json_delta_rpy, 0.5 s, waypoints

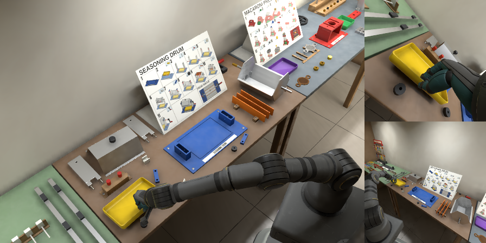R 586 324 43, 0 0 -100, 96 -28 0, 0, tips 12 34 104, 20 42 105, 5 43 105. Base. Camera 156 787 1116, 35 -60 -72, -87 -50 -1

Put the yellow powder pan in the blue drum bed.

{"arm": {"position": {"x": -15.8, "y": -76.3, "z": 54.5}, "rotation": {"roll": -0.4, "pitch": 0.7, "yaw": 0.0}, "grip": 0.01, "thumb": {"thumb_x": 4.5, "thumb_y": 28.4, "thumb_z": -16.3}, "index": {"index_x": -4.4, "index_y": -16.8, "index_z": -8.9}, "middle": {"middle_x": -2.0, "middle_y": -15.1, "middle_z": -9.4}}}
